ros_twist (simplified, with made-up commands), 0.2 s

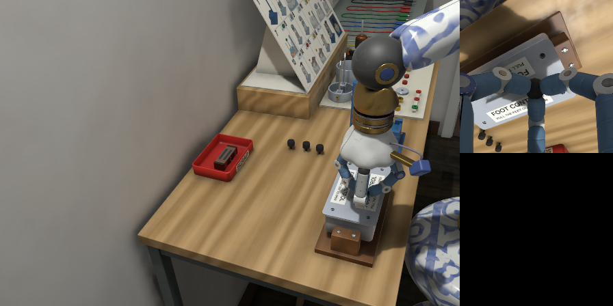R 309 158 111, 1 -1 -100, 85 52 0, 12, tips 0 -15 132, 11 6 132, -12 7 132. Base. Camera 235 748 638, 39 -71 -59, -90 -42 -10

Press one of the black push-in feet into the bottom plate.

twist: {linear: {x: -0.062, y: 0.059, z: -0.033}, angular: {x: 0.00, y: 0.00, z: -0.11}}
gripper: {position: 0.000}
thumb: {thumb_x: 0.000, thumb_y: 0.000, thumb_z: 0.000}
index: {index_x: 0.000, index_y: 0.000, index_z: 0.000}
middle: {middle_x: 0.000, middle_y: 0.000, middle_z: 0.000}
cmd_vel: {linear: {x: 0.000, y: 0.000}, angular: {z: 0.00}}
